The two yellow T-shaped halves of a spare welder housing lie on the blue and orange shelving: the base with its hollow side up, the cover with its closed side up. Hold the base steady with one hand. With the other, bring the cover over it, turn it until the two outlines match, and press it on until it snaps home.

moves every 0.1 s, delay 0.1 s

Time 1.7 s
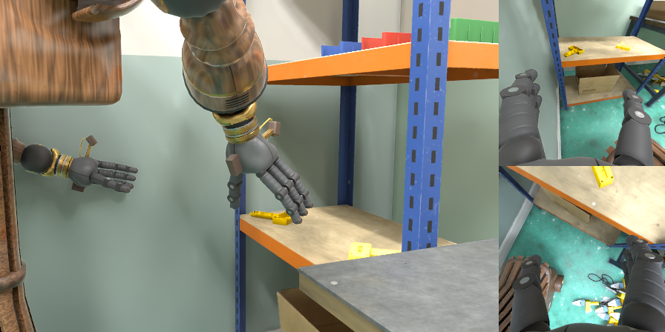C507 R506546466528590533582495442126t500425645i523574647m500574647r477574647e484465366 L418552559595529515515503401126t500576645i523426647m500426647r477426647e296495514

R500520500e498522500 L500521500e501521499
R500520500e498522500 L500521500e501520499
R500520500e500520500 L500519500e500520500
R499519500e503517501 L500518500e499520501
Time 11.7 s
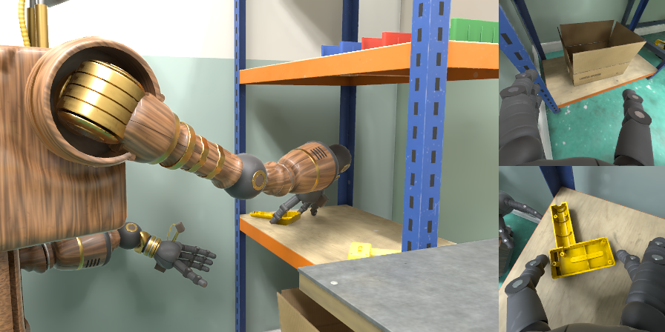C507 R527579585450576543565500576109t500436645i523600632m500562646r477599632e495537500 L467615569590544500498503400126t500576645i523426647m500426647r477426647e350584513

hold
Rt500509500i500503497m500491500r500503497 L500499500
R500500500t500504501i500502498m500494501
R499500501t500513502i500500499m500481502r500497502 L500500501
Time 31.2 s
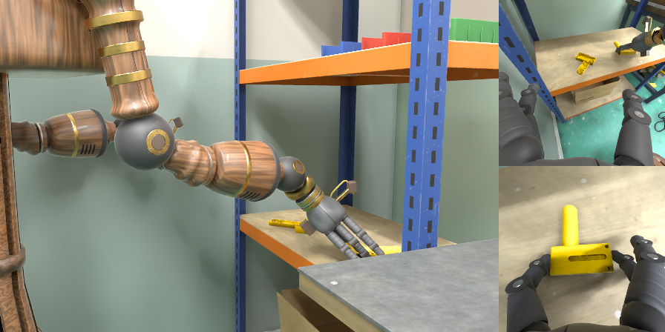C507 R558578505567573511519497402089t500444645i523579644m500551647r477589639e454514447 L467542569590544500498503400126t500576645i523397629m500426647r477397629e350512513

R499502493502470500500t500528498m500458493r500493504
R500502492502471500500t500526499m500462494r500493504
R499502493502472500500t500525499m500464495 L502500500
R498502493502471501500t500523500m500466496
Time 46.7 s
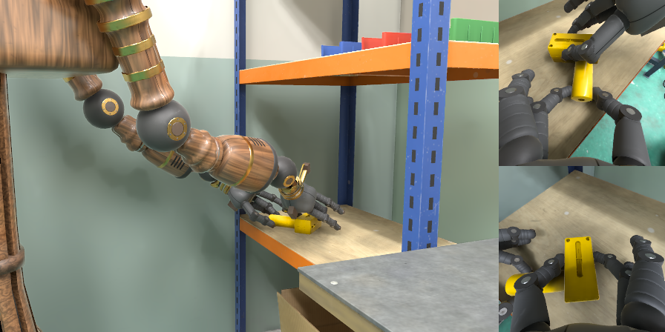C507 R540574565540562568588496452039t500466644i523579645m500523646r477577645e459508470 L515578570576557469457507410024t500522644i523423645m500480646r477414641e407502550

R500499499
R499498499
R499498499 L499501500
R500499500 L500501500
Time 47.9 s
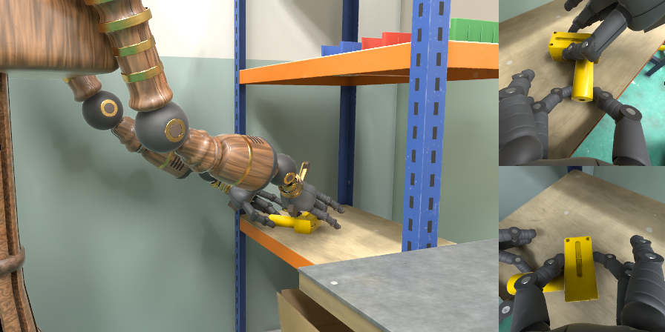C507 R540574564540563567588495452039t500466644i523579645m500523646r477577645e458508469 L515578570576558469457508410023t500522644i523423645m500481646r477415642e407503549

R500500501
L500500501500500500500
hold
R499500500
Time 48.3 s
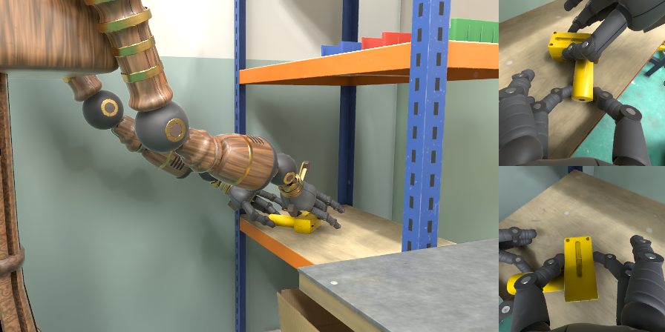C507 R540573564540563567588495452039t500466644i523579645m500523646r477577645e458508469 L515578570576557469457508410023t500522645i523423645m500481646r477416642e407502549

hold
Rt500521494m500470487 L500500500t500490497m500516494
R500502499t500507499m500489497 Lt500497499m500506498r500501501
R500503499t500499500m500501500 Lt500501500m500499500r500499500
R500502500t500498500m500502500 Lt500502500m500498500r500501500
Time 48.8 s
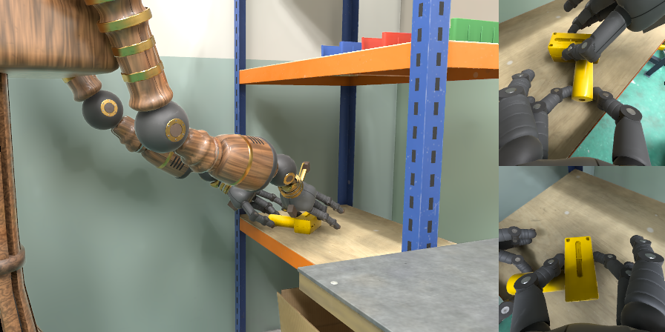C507 R539574564539563567588495452040t500466644i523579645m500524646r477577645e458508469 L515578570576557469457509410024t500523645i523423645m500481646r477416642e407503549

Rt500497500m500502500 Lt500503500m500497500r500500499
R500501500t500496500m500503500 Lt500504500m500496500
Rt500487500i500511494m500517500r500512494 Lt500513500i500489494m500487500r500493496
Rt500480500i500514492m500524500r500514493 Lt500520500i500483491m500480500r500489493
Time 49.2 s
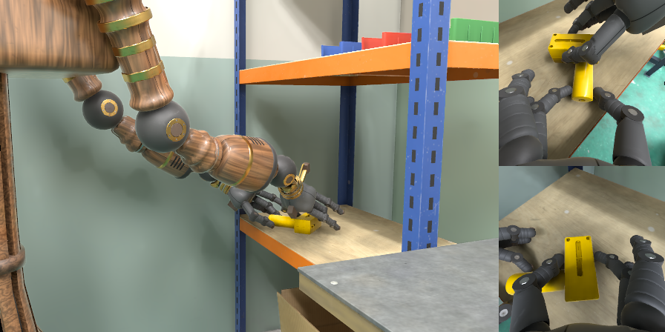C507 R539575564539563567588496452047t500462645i523579645m500528647r477577645e458508469 L515578570576557469457508410032t500526645i523422645m500477646r477415641e407502549

Rt500484500i500514492r500519488 Lt500517500i500485492r500487491
R500497500t500492500i500512492r500515490 L500498500498500500500i500488492r500485489
R500493499i500509493r500512491 L499495500497500500500i500490492m500495500r500491493
R499484497 L497485501i500491493
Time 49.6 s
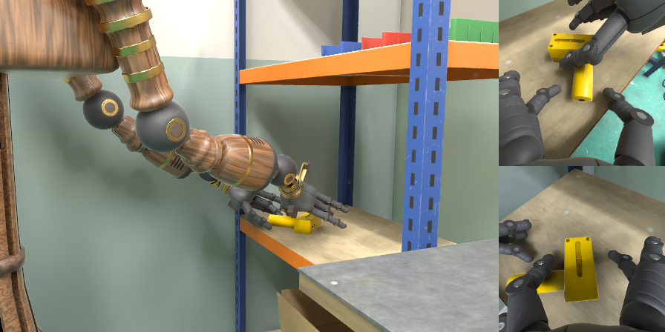C507 R540574564539563567588495452085t500447645i523596635m500550647r477598633e458508469 L515578570576557468457507410066t500543645i523405636m500459646r477400631e407502550

R498474494501500500500i500504497 L493476502498499498500
R497467488501500501500i500504496r500502498 L486473501498498496500
R496465483501500501500 L478475500498497495500
R496465482502500501500i500503497r500503497 L472480495498496495500
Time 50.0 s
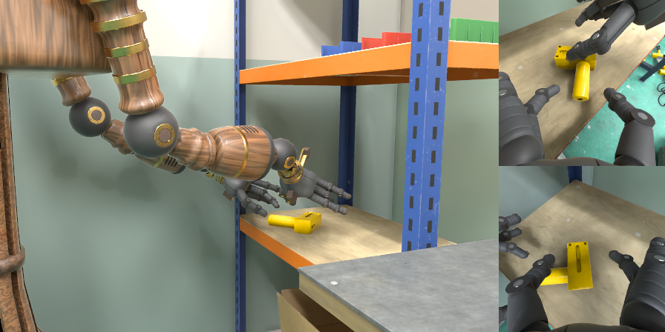C507 R539562560539563567588497452085t500448645i523600632m500551647r477600631e454510465 L510568571578554468459506409069t500544645i523397629m500458647r477397629e400507545

R495466483 L469486491498496495500
R496471486501500501500i500502499r500503497 L471490489498497496500
R498479489501500501500 L476492491498498497500
R499487493 L483495494
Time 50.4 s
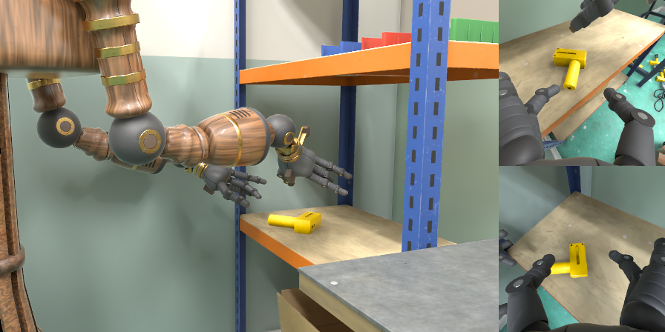C507 R537549554538562569588499452085t500447645i523603629m500551647r477600631e449513459 L498562567583548471464505407069t500544645i523398629m500458647r477397629e385513535

R499493496501500500500 L490498497500499499500
R500496499 L496499499
hold
R500500500
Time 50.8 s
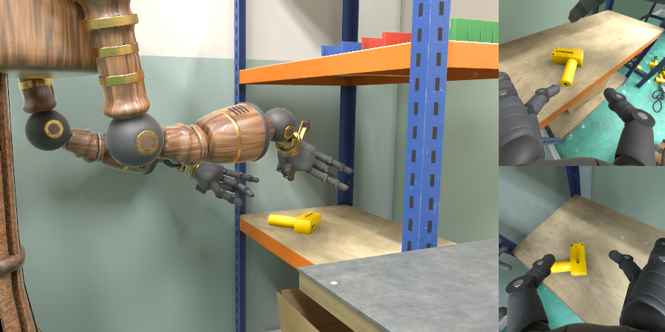C507 R536546552538561569588499452085t500447645i523603629m500551647r477600631e449513457 L494561566584547472465506406069t500544645i523398629m500458647r477397629e379514531

hold
hold
hold
hold
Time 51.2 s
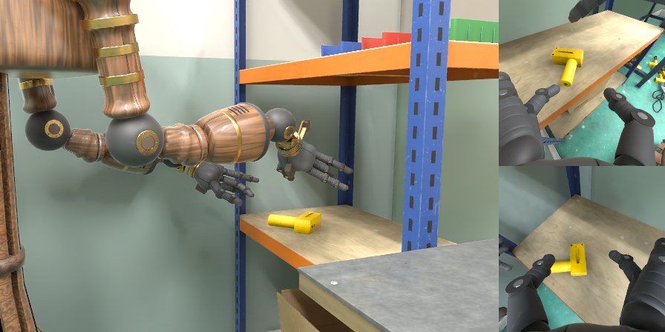C507 R536546552538561569588500452085t500447645i523603629m500551647r477600631e449513457 L494561566584547472465506406069t500544645i523398629m500458647r477397629e379514531

hold
hold
hold
hold
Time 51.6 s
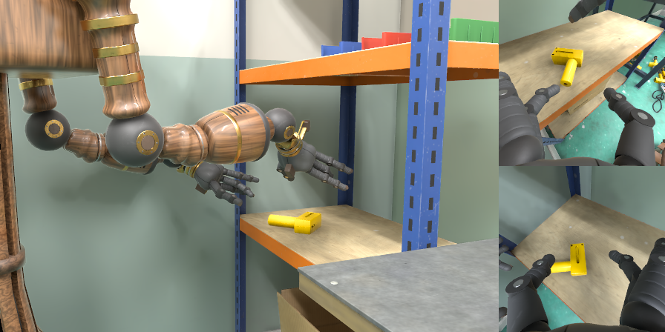C507 R536546552538561569588500452085t500447645i523603629m500551647r477600631e449513457 L494561566584547472465506406069t500544645i523398629m500458647r477397629e379514531

done
